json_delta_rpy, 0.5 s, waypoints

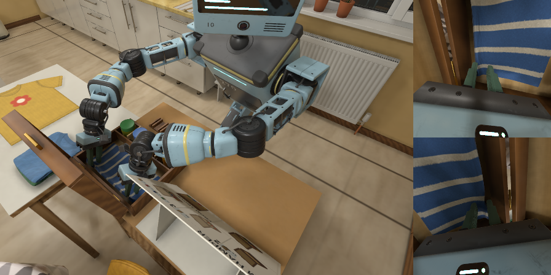R 742 -173 31, 40 16 -90, 90 12 42, 22. L 715 40 35, 40 -8 -91, -90 17 -41, 22. Base. Camera 820 491 757, -48 -46 -75, -70 71 2

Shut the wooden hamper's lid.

{"right": {"position": {"x": -26.7, "y": 8.5, "z": 115.4}, "rotation": {"roll": -11.2, "pitch": -7.1, "yaw": 9.9}}, "left": {"position": {"x": -59.9, "y": 3.6, "z": 100.7}}, "base": {"forward": -0.1, "left": 0.1, "turn_left": 0.0}}
